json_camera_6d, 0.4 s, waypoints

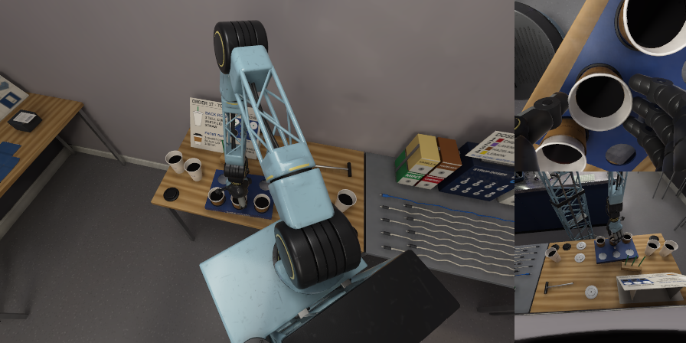R -91 128 1189, -2 51 86, -33 -81 48, 75, tips 0 -50 176, 30 43 178, 0 48 179, -30 43 178. Base. Camera 1176, 0 -54 -84
{"arm": {"position": [-0.091, 0.128, 1.189], "rotation": [-0.942, 0.278, -0.187, -0.335, -0.814, 0.476], "gripper": 0.075, "thumb": [0.000, -0.050, 0.176], "index": [0.030, 0.043, 0.178], "middle": [0.000, 0.048, 0.179], "ring": [-0.030, 0.043, 0.178]}, "base": [0.000, 0.000, 0.000]}

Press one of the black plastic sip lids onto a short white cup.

{"arm": {"position": [-0.091, 0.128, 1.189], "rotation": [-0.942, 0.278, -0.187, -0.334, -0.813, 0.476], "gripper": 0.089, "thumb": [0.000, -0.057, 0.176], "index": [0.030, 0.055, 0.179], "middle": [0.000, 0.055, 0.178], "ring": [-0.030, 0.055, 0.179]}, "base": [0.000, 0.000, 0.000]}
